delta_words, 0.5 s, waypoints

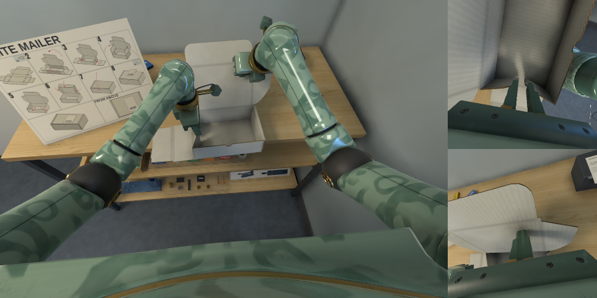R 58 401 515, -27 76 59, 96 14 26, 0. L -86 516 385, 11 99 3, 13 1 -99, 18. Base. Camera 1406, 0 86 51, 100 0 0

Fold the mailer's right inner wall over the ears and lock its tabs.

R right 6 up 4 near 59 tipnear 1 ccw 3 tipright 2 open 38 L left 3 up 28 near 4 ccw 2 tipright 1 open 30
